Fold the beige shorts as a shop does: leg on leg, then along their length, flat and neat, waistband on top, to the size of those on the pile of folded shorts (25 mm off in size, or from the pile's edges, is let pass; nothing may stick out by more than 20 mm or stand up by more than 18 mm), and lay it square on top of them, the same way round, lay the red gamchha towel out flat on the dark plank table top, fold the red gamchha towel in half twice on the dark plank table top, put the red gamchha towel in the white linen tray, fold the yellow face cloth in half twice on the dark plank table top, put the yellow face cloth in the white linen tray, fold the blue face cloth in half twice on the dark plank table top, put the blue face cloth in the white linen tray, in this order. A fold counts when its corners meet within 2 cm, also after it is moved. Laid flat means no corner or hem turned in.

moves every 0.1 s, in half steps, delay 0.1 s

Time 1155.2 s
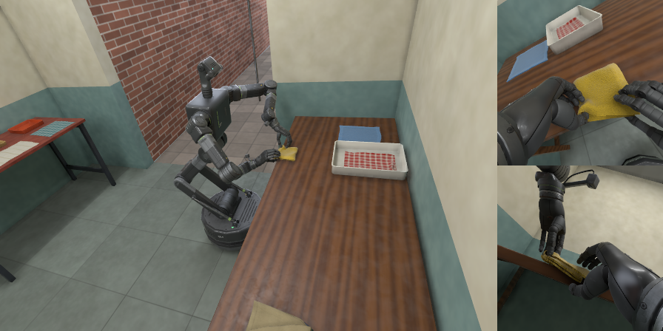C535 R512744610594531515533406490047t515516624i521578625m504578625r488579621l472581609e444714539 L526737628493597477405500531020t515469623i521434625m504433625r487436622l473434609e514673724

L496498501498500494500t503477489i499514495m501508497r500503500l500503500
L496498501498500494500m500507498
L496498499497500492500i500514495m500507498r500502500l500502500
L498496501497500492500t503481491i500515495m500507498r500502500l500502500
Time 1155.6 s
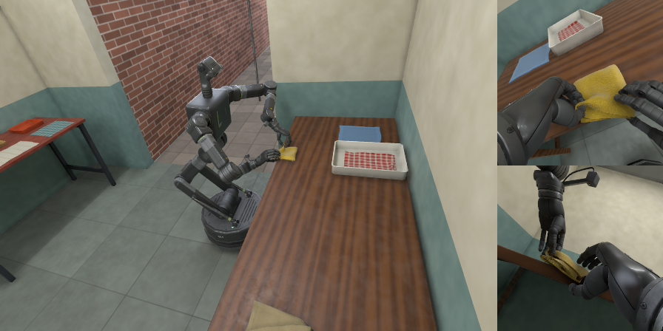C535 R512744610594531515533406490047t515516624i521578625m504578625r488579621l472581609e444714539 L526737628497597476405504531002t516456620i520439624m504438624r487439622l473437609e514674724

L498496501497500491500t503480491i500516495m500508498r500502500l500503500
L498496501496500489500t502480490i499517494r500502500
L496498499496500489500t502479490i499518494m501508497r500503500l500502500e498506501
L496498501496500487500t502479489i498519493m501509496l500502500
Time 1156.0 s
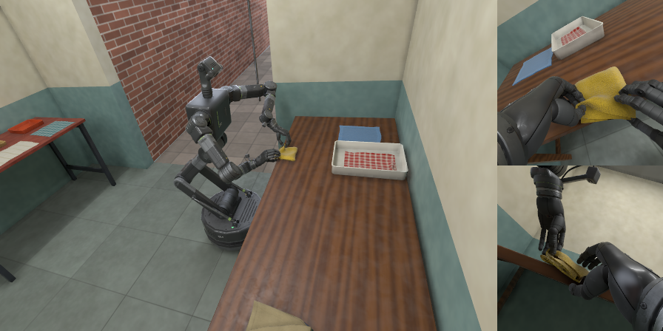C535 R512744610594531515533406490047t515516624i521578625m504578625r488579621l472581609e444714539 L526737628503596473405511530001t517455620i522438625m503440625r487442622l473440609e513675724

L496498501495500485500r500502499l500502500
L496498501495500485500t502478489
L496498499496500487500r500501500
R498498501 L496498499496500489500i501520493l500501500
